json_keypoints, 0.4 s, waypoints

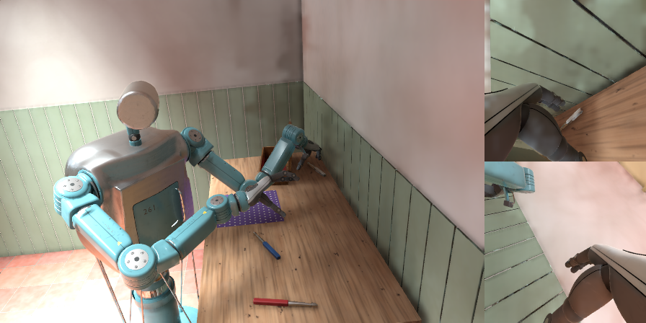R 543 197 242, 71 54 -45, 6 59 81, 96, tips 15 -12 123, 21 106 124, 4 106 125. L 376 655 144, -29 22 -93, -35 -93 -12, 96, tips 15 12 123, 21 -106 124, 4 -106 125. Base. Camera 1068 -662 796, -58 72 -39, 80 60 -9
{"right": {"points": [457.5, 131.5, 295.7, 539.1, 162.7, 195.0, 546.0, 230.8, 288.7], "thumb": [15.1, -12.1, 123.1], "index": [21.2, 105.7, 124.2], "middle": [4.0, 106.3, 125.3]}, "left": {"points": [410.1, 628.2, 256.2, 355.7, 600.9, 137.6, 396.0, 708.8, 151.1], "thumb": [15.1, 12.0, 123.1], "index": [21.2, -105.7, 124.2], "middle": [4.1, -106.2, 125.3]}, "base": [0.0, 0.0, 0.000]}

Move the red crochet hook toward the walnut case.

{"right": {"points": [528.2, 105.0, 240.4, 530.3, 135.7, 110.7, 626.1, 162.4, 170.4], "thumb": [15.0, -12.0, 123.1], "index": [21.2, 105.6, 124.3]}, "left": {"points": [410.2, 628.3, 256.1, 355.7, 601.0, 137.5, 396.0, 709.0, 150.9]}, "base": [-0.1, 0.1, 0.000]}
